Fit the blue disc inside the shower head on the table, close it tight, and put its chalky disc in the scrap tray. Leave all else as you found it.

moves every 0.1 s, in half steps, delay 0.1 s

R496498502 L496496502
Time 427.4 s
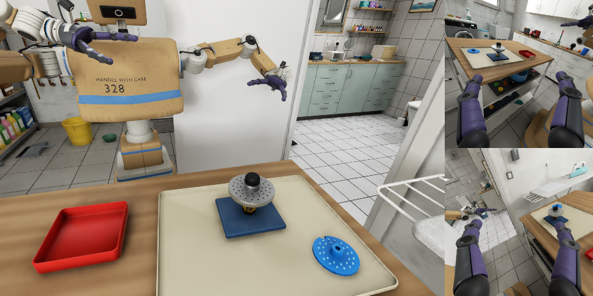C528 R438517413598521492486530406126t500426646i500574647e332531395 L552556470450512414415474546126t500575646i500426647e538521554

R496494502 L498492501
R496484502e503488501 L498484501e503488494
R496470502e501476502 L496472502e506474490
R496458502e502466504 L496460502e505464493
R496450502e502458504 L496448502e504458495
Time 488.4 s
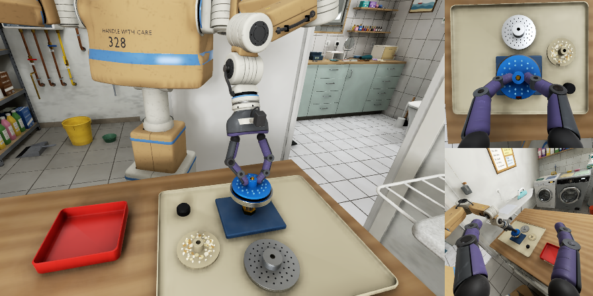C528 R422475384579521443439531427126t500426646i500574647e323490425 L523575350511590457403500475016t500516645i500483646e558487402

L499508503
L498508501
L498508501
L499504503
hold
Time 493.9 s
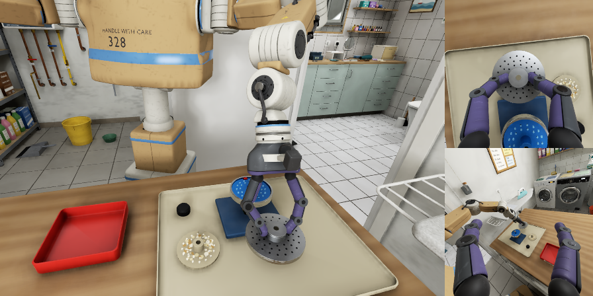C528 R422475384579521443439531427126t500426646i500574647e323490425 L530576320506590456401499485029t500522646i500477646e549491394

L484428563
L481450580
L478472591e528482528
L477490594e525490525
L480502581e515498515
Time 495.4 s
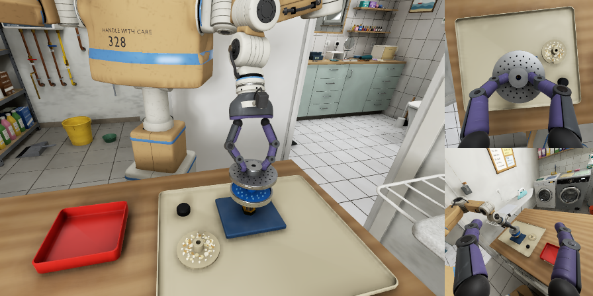C528 R422475384579521443439530427126t500426646i500574647e323490425 L524566350507590457401500483029t500522646i500477646e561483405

L499506503
L499506503
L499506503
L499506503
L499506503
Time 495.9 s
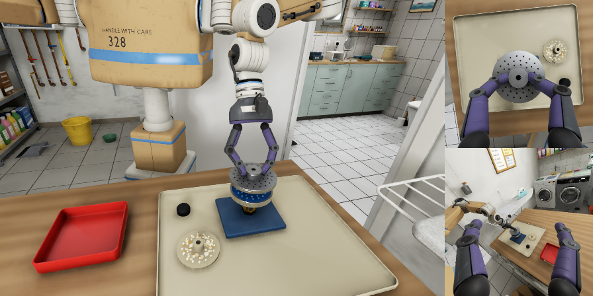C528 R422475384579521443439531427126t500426646i500574647e323490425 L524568350507590457401500483029t500522646i500477646e561485405

L499506503
L497506504
L497506504
L498506501
L498506501
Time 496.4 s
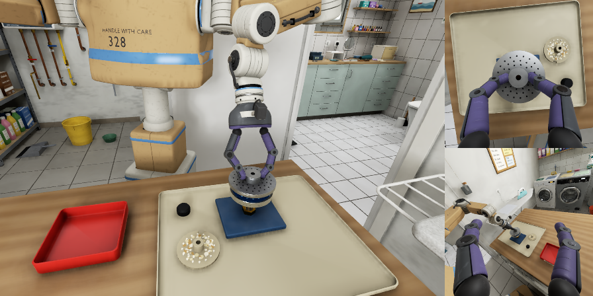C528 R422475384579521443439531427126t500426646i500574647e323490425 L524571350507590457401500483029t500522646i500477646e561486404

L499506503
L499506503
L499506503
L497506504
L499506503
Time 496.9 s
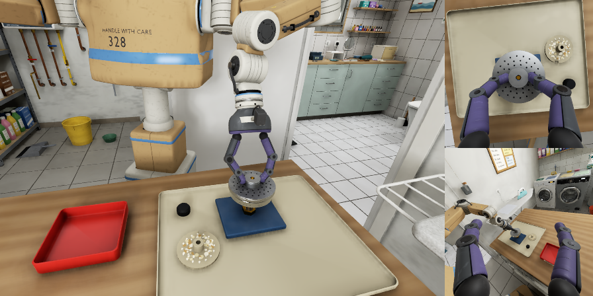C528 R422475384579521443439531427126t500426646i500574647e323490425 L524574350507590457401500483029t500522646i500477646e561487404

L499506503
L499506503
L499504503
L499500503
hold
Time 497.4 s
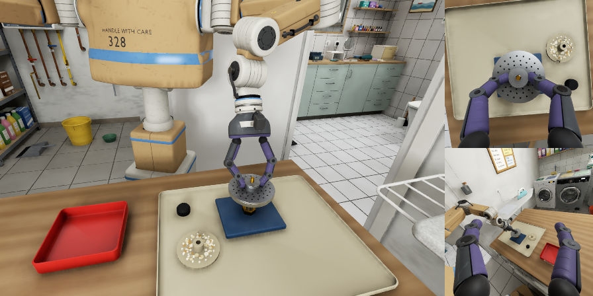C528 R422475384579521443439531427126t500426646i500574647e323490425 L524576350507590457401500483029t500522646i500477646e560489404

hold
Lt500492498i500512497
Lt500499500i500501500
L499494503t500502500i500498500
L499490503t500504500i500496500
L499484503t500511500i500490500
L497474504500498500500t500514500i500486500
L495458503501492502500t500510500i500490500
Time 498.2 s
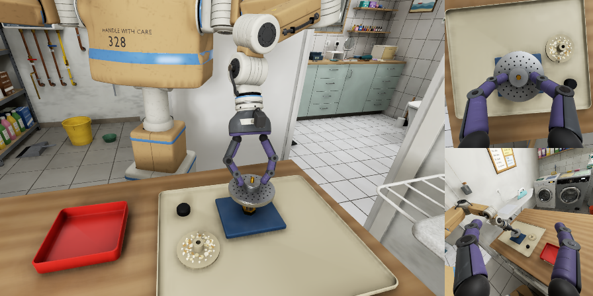C528 R422475384579521443439531427126t500426646i500574647e323490425 L524574350507590457401500483043t500530646i500470647e561488404

L487446500502482504500i500495500
L460458501507462510500e446464458
L431478503510444515500e413460438
L420494502513434516500e397470435
L416502504514428518500e396474444
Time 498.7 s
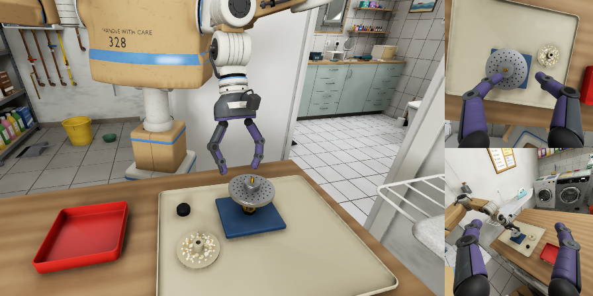C528 R422475384579521443439531427126t500426646i500574647e323490425 L512566350513594467416493447058t500537646i500463647e546479394

L419510505512430518500e404488456
L422516503512430518500e415508464
L427528503512430518500e423518471
L433542502513430520500e431526476
L446552501512432518500e449542482
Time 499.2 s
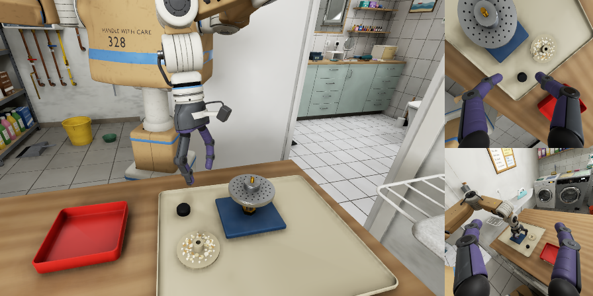C528 R422475384579521443439531427126t500426646i500574647e323490425 L493572351512598486461491409058t500537646i500463647e527479386

L460558501510434519500e468552487
L474558502508444516500
L488550502508454514500
L496534502506468511500
L501522502503480505500
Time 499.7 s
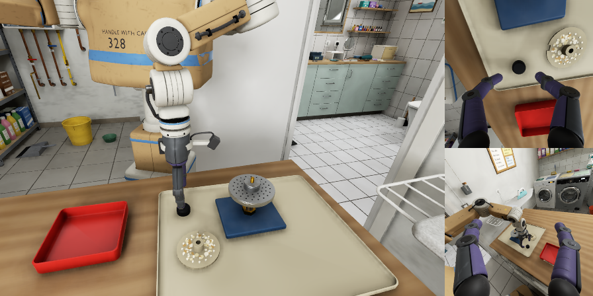C528 R422475384579521443439531427126t500426646i500574647e323490425 L485587351501600500514499401058t500537646i500463647e520492383

L501508502501490502500
hold
hold
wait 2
L502498504
L504498503
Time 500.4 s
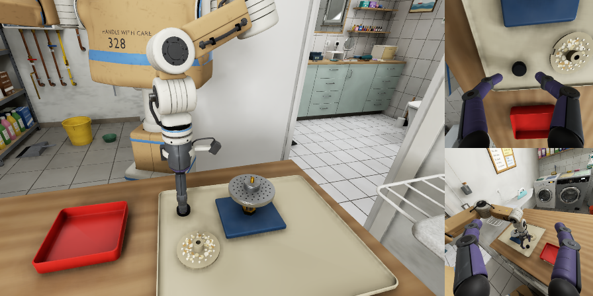C528 R422475384579521443439531427126t500426646i500574647e323490425 L485589351501600500518500402058t500537646i500463647e520493383

hold
hold
hold
L499506503t500495500i500505500
L499518503
L501528502t500495500i500505500
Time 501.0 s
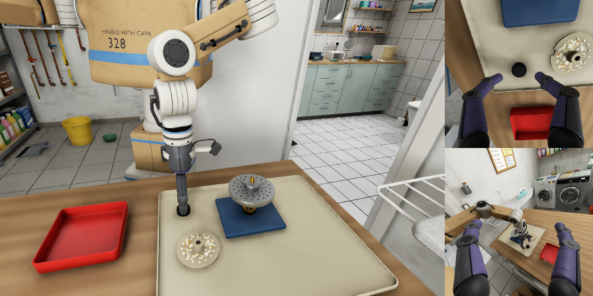C528 R422475384579521443439531427126t500426646i500574647e323490425 L485591351501600500518500402052t500534646i500466647e520495383

L500530500498500501500t500495500i500505500
L501524502t500494500i500505500
L499516503i500506500
Lt500494500i500506500
L501500502t500494500i500506500
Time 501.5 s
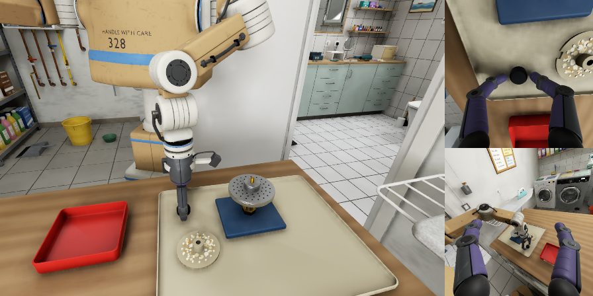C528 R422475384579521443439531427126t500426646i500574647e323490425 L485597351500600500518500402037t500527646i500473647e518499383

Lt500494500i500506500
L502498504t500494500i500506500
Lt500499500i500501500
Lt500492497i500512496
Lt500485494i500522491
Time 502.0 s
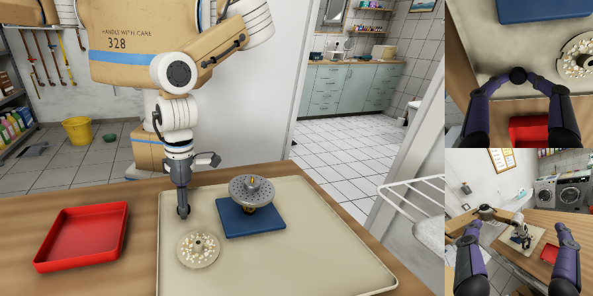C528 R422475384579521443439531427126t500426646i500574647e323490425 L485597351500600500518500402029t500522647i500476647e519499383

Lt500480491i500530486
Lt500481492i500529487
Lt500481492i500529488
L501494502
L501488502t500487495i500521492
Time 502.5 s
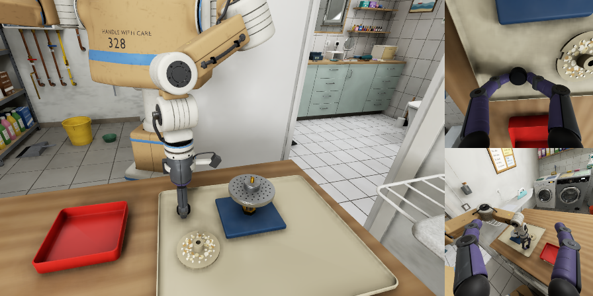C528 R422475384579521443439531427126t500426646i500574647e323490425 L485597351500600500518500402025t500520645i500478646e519499383

L501478502500496500500t500492498i500513496
L502462504500482500500
L505448504500464500500
L510434502500448500500
L522426502500438500500t500489496i500515495e521456505
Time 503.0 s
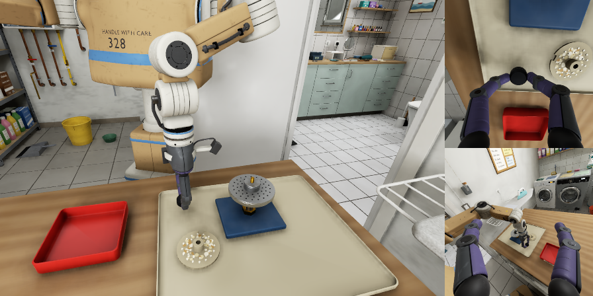C528 R422475384579521443439531427126t500426646i500574647e323490425 L485588351500600499536499407027t500521646i500478646e521495383

L535422502502432499500t500488496i500516495e524444507
L547428502503430501500t500486495i500519494e532444513
L559440500501430502500t500485494i500522492e538458516
L570448499500430500500t500483493i500525490e544468520
L577462500502430499500t500482492i500528488e543470522
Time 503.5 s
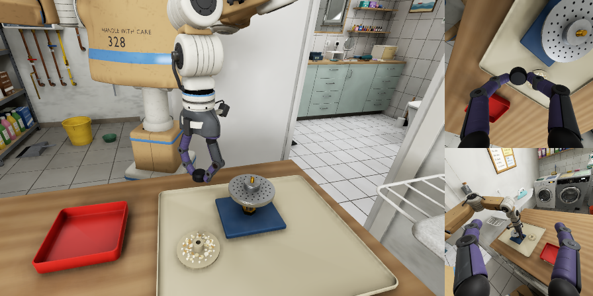C528 R422475384579521443439531427126t500426646i500574647e323490425 L497570350500600499584500446026t500520646i500478646e531482386

L578474502502432499500t500481492i500529487e542476523
L581480500500432500500t500483493i500526489
L580488501500434500500t500489497i500519494
L569498502502442499500t500492498i500514496
L553506501501454497500
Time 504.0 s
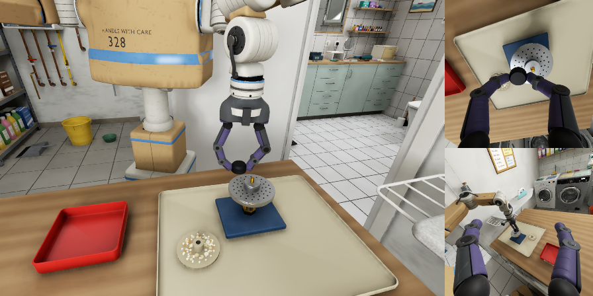C528 R422475384579521443439531427126t500426646i500574647e323490425 L518565349499600500600501505026t500520646i500478646e544478393

L530510502499468498500t500491497
L510510502499482498500
L501506502500492500500
hold
hold
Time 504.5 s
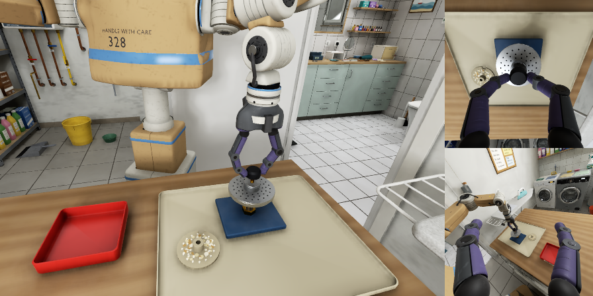C528 R422475384579521443439531427126t500426646i500574647e323490425 L524568349500600500596500527026t500521646i500478646e547481394

hold
hold
hold
L497496504
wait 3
L499498503
L499500503
L500504504
L500506504
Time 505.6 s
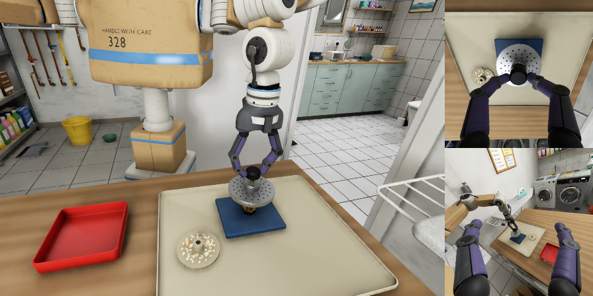C528 R422475384579521443439531427126t500426646i500574647e323490425 L524569349500600500597500526026t500521646i500478646e548481394

L499506503
L499506503
L499506503
L499506503
L497504504
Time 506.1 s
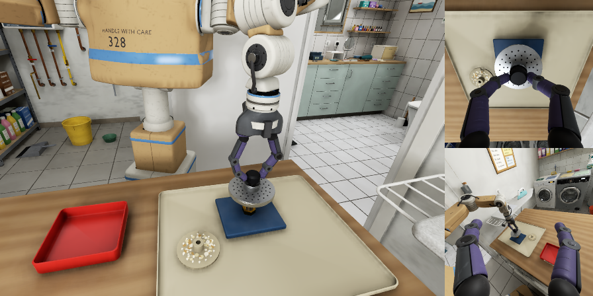C528 R422475384579521443439531427126t500426646i500574647e323490425 L524571349500600500597500526026t500521646i500478646e548482394

hold
Lt500490496i500515495
Lt500488495i500518494
Lt500486495i500521493
L499498503500508500500t500482492i500526489
L499498503500524500500t500479491i500530487
L499498503499546498500t500478491i500531486
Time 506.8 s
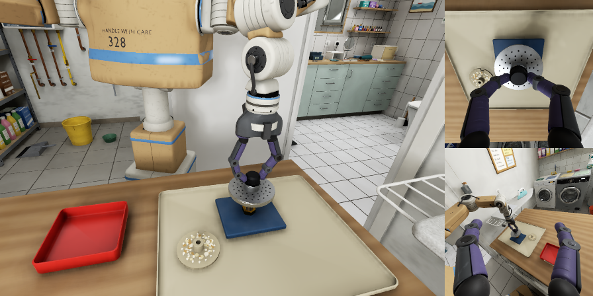C528 R422475384579521443439531427126t500426646i500574647e323490425 L524572349500600500597500524025t500520646i500478646e548483394

L499498503499566498500t500479491
L499498503500582500500e488488495
L498498501500594500500
L498498501500602500500
L498498501500606500500
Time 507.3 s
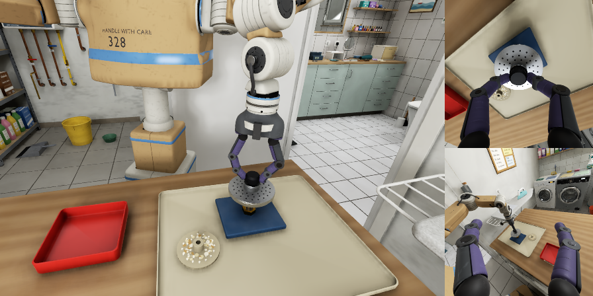C528 R422475384579521443439531427126t500426646i500574647e323490425 L524572349500600500588500453025t500520645i500478646e546480394

L498498501499606498500e493504495
L499498503497606499500
L499498503500606500500
L498498501500608500500e493504495
L496498502500606500500
